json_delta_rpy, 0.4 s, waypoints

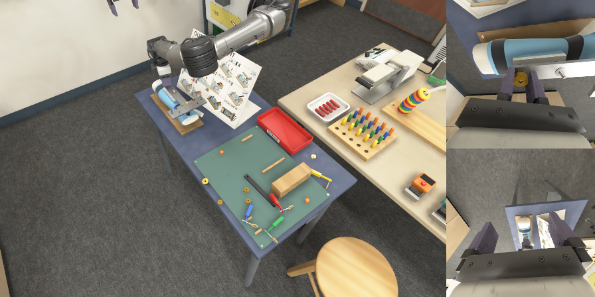R 380 -360 341, 0 0 -100, -100 -1 0, 94. L 404 -44 141, -1 -2 -100, 36 93 -2, 24. Base. Camera 817 871 927, -38 -46 -80, -77 64 -1

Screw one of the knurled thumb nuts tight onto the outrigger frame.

{"right": {"position": {"x": -0.3, "y": 0.3, "z": -0.9}}, "left": {"position": {"x": -0.3, "y": 0.1, "z": -1.2}, "rotation": {"roll": -0.2, "pitch": -1.3, "yaw": -50.8}, "grip": 0.00}, "base": {"forward": -0.2, "left": 0.0, "turn_left": 0.0}}
